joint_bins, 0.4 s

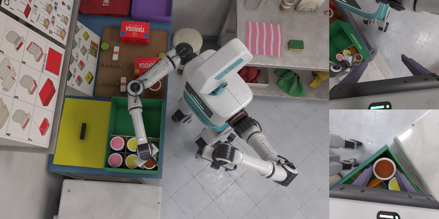R joints 89 1 -94 67 -87 82 -29, 498 62 138, -1 9 -100, 100 8 0, 78. L joints 161 52 -114 102 -41 115 -98, 298 273 494, 0 0 -100, -50 87 0, 128. Torso joints 396. Base. Camera 594 260 1836, -19 -22 -96, -80 60 3

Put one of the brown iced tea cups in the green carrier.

121 127 124 126 124 122 127 186 128 128 128 128 128 128 128 255 128 128 128 128
